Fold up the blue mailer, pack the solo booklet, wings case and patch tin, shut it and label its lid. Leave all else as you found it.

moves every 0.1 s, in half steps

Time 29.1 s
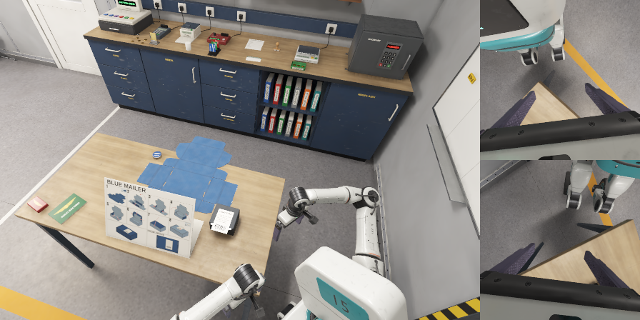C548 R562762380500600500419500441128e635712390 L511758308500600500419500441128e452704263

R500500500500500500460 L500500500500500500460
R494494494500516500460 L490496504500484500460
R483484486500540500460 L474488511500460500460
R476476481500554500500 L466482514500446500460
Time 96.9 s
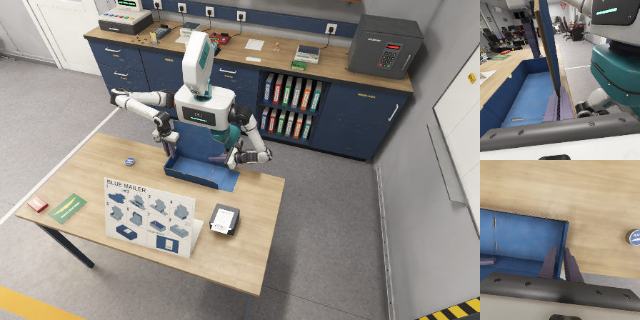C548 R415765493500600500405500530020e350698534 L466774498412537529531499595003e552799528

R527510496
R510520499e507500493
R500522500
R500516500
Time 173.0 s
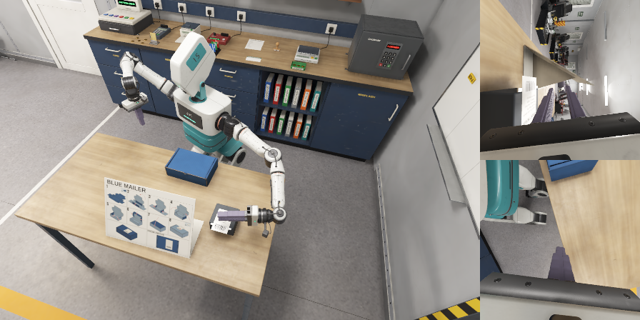C548 R368745537500600500434500424000e346685609 L487751389400507500493401488030e550733462

L587534446482478498500
L577540456484482498500
L539556471490490498500
L495572486
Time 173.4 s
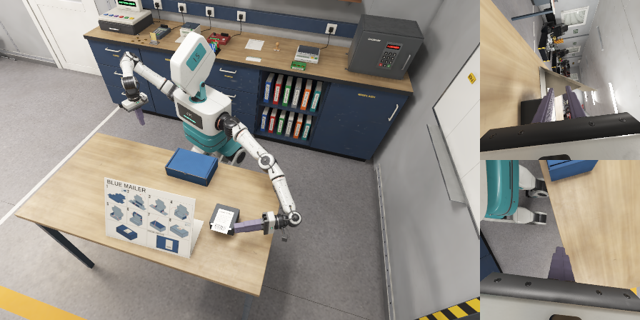C548 R368745537500600500434500424000e346685609 L503758380401507487493400498030e543738457

L480556494499498501500
L490526498
L500504500
hold
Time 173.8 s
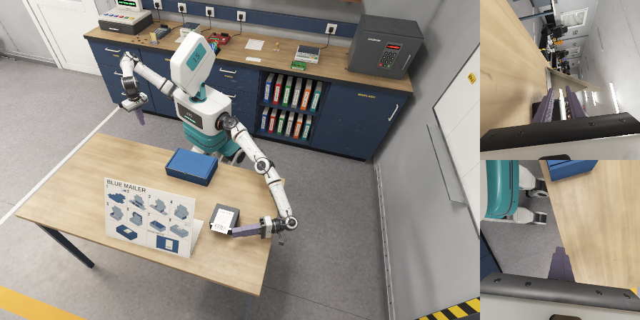C548 R368745537500600500435500424000e346685609 L501767379401507485493400500030e540742456

hold
L479500498
L459502498
L453504501
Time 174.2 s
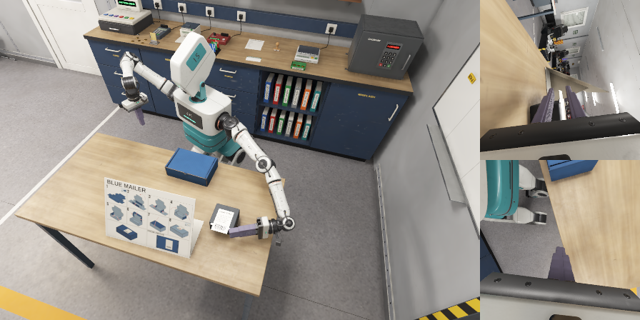C548 R368745537500600500434500424000e346685609 L497767378401507486493400500030e542740457

L459504501
L475502500
hold
hold
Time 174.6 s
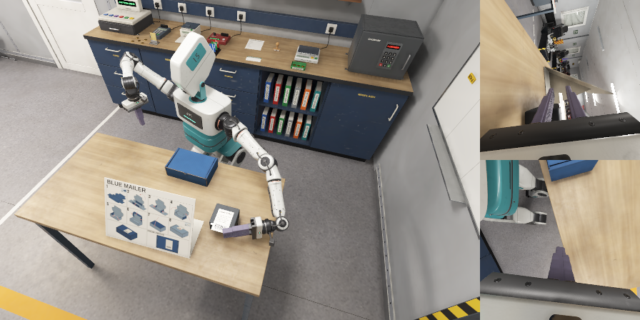C548 R368745537500600500434500424000e346685609 L490768378401507486493400499030e544738458

L501500499500500500470
hold
hold
hold
